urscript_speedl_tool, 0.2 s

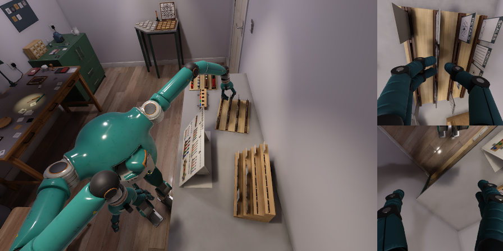R -254 673 192, 1 100 0, 68 0 73, 126, tips 0 -75 146, 12 74 147, -12 74 147. L 231 930 1060, 23 97 -6, 94 -24 -24, 14, tips 0 16 146, 12 -15 147, -12 -15 147. Base. Camera 1041, -6 76 65, 100 8 0

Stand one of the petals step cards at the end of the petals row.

speedl(in_tool([0.000, 0.000, 0.000, 0.00, 0.00, 0.00]), a=5) # right
rq_move(0) # right
set_thumb([0.000, 0.000, 0.000]) # right
set_index([0.000, 0.000, 0.000]) # right
set_middle([0.000, 0.000, 0.000]) # right
speedl(in_tool([0.000, 0.000, 0.000, 0.00, 0.00, 0.00]), a=5) # left
rq_move(227) # left
set_thumb([0.000, 0.000, 0.000]) # left
set_index([0.000, 0.000, 0.000]) # left
set_middle([0.000, 0.000, 0.000]) # left
set_base([0.000, 0.001, 0.00])
